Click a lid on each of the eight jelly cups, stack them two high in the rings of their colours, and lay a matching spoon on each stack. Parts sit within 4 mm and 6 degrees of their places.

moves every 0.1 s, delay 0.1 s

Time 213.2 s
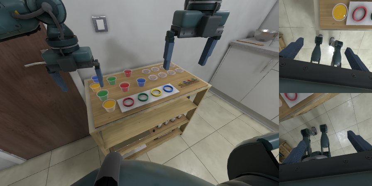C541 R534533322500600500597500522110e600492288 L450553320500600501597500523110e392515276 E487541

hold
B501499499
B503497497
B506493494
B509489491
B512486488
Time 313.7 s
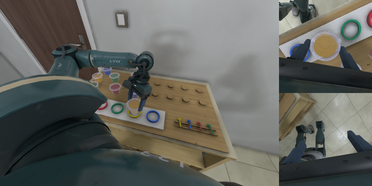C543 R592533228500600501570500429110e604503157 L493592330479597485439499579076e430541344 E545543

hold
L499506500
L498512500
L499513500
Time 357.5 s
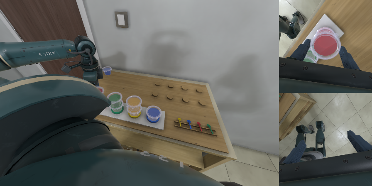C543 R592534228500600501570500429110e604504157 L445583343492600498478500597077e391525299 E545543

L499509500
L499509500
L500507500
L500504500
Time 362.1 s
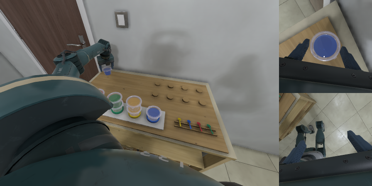C543 R592534228500600501570501429110e604504157 L433601433482594529584500554082e429547343 E545543

hold
L500500500500500500497
hold
L500500500500500500497
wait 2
L501494498
L503485496
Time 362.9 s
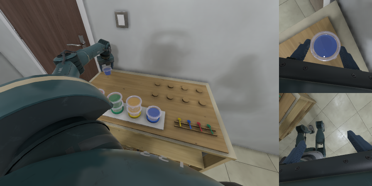C543 R592534228500600501570501429110e604504157 L433601432482594529584500554076e429547343 E545543

L510478488
L521476475
L529478463
L535483455
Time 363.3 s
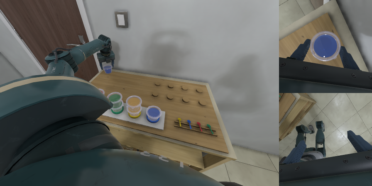C543 R592534228500600501570500429110e604504157 L439592424482594529584500554076e420542338 E545543

L537487452
L538488452
L538487451
L538487451
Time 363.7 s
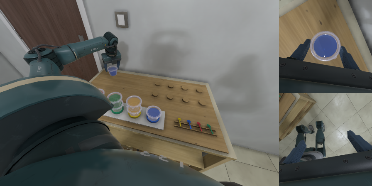C543 R592534228500600501570500429110e604504157 L456586404481594529584500554076e414539334 E545543

L538487452
L539488452
L539488451
L538488451e516503512
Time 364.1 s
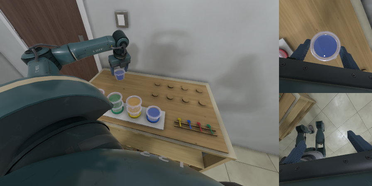C543 R592534228500600501570500429110e604504157 L472580382481594529584500554076e416540335 E545543

L539487451e522503516
L539487451e529504519
L538488453e533502520
Re500501500 L536489457e535490518
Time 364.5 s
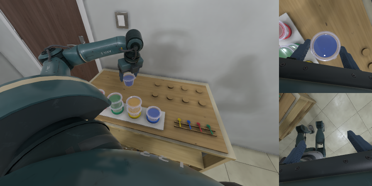C543 R592534228500600501570500429110e604504157 L488575361481594529584500554076e427541343 E545543

Re500500499 L534489458e537479516
L535488455500500500500e542475515
L538488452e551473513
L539493451e556468508
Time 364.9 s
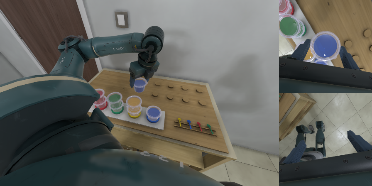C543 R592534228500600501570500429110e604504157 L503570342481594529584500554076e447531349 E545543

L536502454e552464502
L526520466e539472498
L515534481e526490498
L506532492e512504501
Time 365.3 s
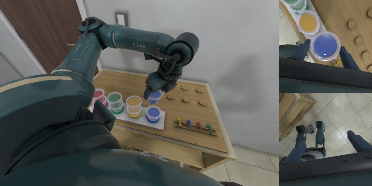C543 R592534228500600501570501429110e604504158 L516575326481594529584500554076e464520349 E545543

L502522497e504507502
L501511499
hold
L500500500
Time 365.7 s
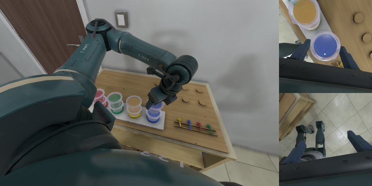C543 R592534228500600501570501429110e604504157 L517583324481594529584500554076e466522350 E545543

hold
L500501500
L500505499
L499509499
L499509499
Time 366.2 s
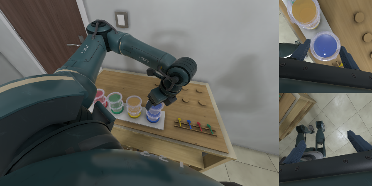C543 R592534228500600501570501429110e604504157 L517585324481594529584500554076e466523350 E545543

L500506499
L500503499
L500501500
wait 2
L500501500500500500509
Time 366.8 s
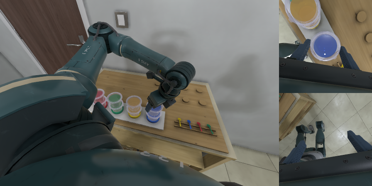C543 R592534228500600501570501429110e604504157 L517587324481594529584500554076e466524350 E545543

hold
hold
hold
L500498500
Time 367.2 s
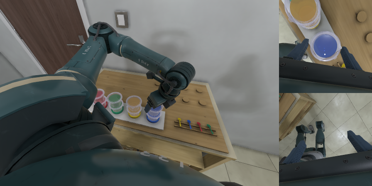C543 R592534228500600501570501429110e604504157 L517587324481594529584500554085e466524350 E545543

L500492500
L501485500500498500500
L503480499500489499500
L505479498500479499500e507481495
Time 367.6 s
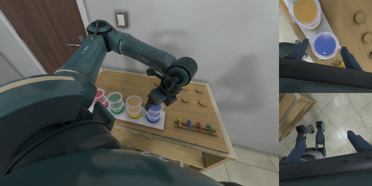C543 R592534228500600501570501429110e604504157 L517581324480594527580500560085e467522350 E545543

L511487497500473500500e515479494
L514496497500474500500e518489495
L510501498500485500500
hold
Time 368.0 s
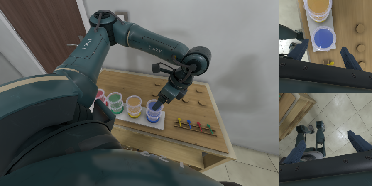C543 R592534228500600501570501429110e604504157 L522578322472594519556500583085e472516348 E545543

hold
L500500500500500500500
L501501499500497500460
L507504498500487500460
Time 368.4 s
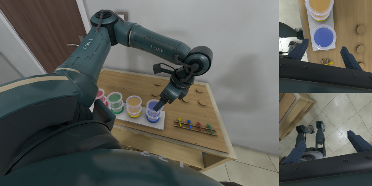C543 R592534228500600501570501429110e604504157 L522578322472594518554500584084e473516348 E545543

L513507496501476500460
L515509495501471500460
L514510495500471499460
L513510496500471499460
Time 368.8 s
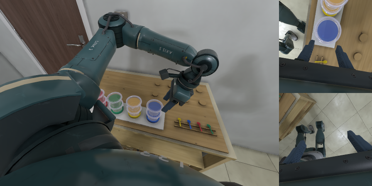C543 R592534228500600501570501429110e604504157 L528582320467594507517499599048e479519347 E545543

L513511496500471499468
L514510495500472499500e508504499
L514510495500472500500e507502499
L514510496501471500500
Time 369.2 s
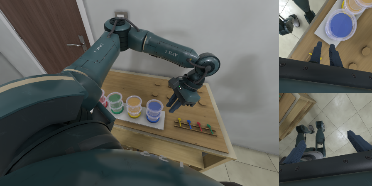C543 R592534228500600501570500429110e604504157 L534586319468595492473499596016e482521347 E545543

L515510496501471499500
L515510496500471499500
L515511496500471499500
L516512496501471499500
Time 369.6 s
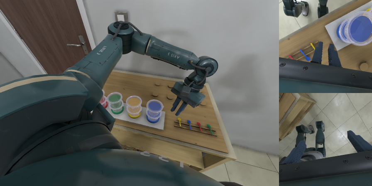C543 R592534228500600501570500429110e604504157 L541591317476595480434499575016e484524347 E545543

L516512495500471499500
L516514495500471499500
L515515495500473500500
L511516495500478500500e501503500
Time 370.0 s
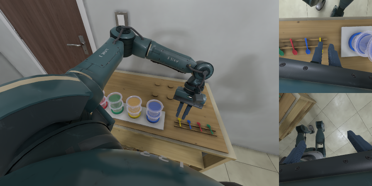C543 R592534228500600501570501429110e604504157 L548597315487595472409500541016e485527347 E545543

L507515495501483499500
L503509497501491499500
hold
hold
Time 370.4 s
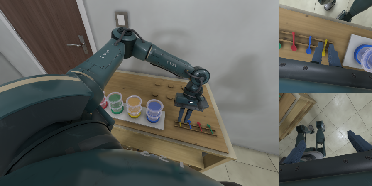C543 R592534228500600501570501429110e604504157 L549601313492595471403500526016e485527347 E545543

L500501500
L499508498
L498515496
L498515496
L499511497
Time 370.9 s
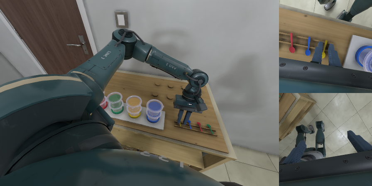C543 R592534228500600501570501429110e604504157 L549605312492595471403500526016e485530348 E545543

L500505498
L500502499
hold
hold
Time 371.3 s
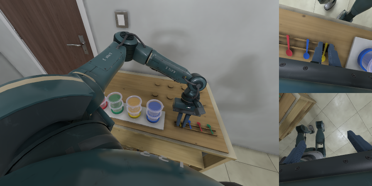C543 R592534228500600501570501429110e604504157 L549608312492595471403500526016e486530347 E545543

L500499500500500500497
hold
L500500500500500500497
hold
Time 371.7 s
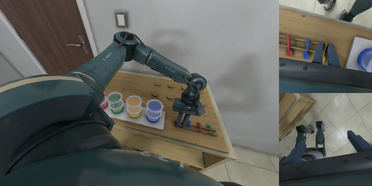C543 R592534228500600501570501429110e604504157 L549607312492595471403500526010e486530347 E545543

L500500500500500500497
L500500500
L500500500500500500497
hold
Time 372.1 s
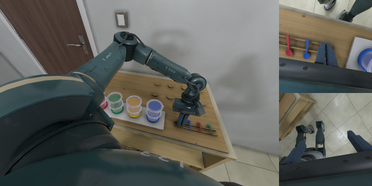C543 R592534228500600501570501429110e604504157 L549607312492595471403500526004e486530348 E545543

L500498500
L500489500500501500507
L500476501500505499500
L499461502501513498500
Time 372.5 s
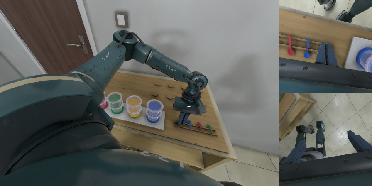C543 R592534228500600501570501429110e604504157 L549602312492595471404501529004e485528347 E545543

L497452502502521496500
L487453505503527495500
L475460509503529495500
L464474513503529495500
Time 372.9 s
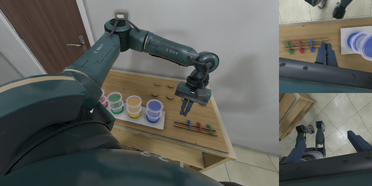C543 R592534228500600501570501429110e604504157 L543583314489597479422505563004e478519348 E545543

L457487515503529495500e457495505
L455494515503529495500e454499503
L455497515503529495500
L455498515503529495500
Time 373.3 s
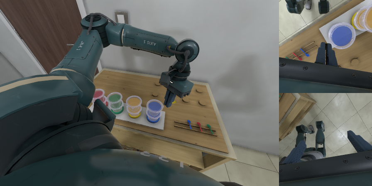C543 R592534228500600501570501429110e604504157 L524579320490599489457506590004e458519349 E545543

L455497515503529495500
L453497515503529495500
L451497515503528495500
L450498516503527496500
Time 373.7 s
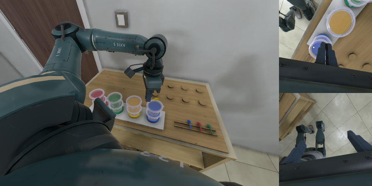C543 R592534228500600501570501429110e604504157 L503578327496600497500503600004e432527344 E545543

L454500515502524496500
L465503511501516498500
L478506506501508499500
L491505503501503500500
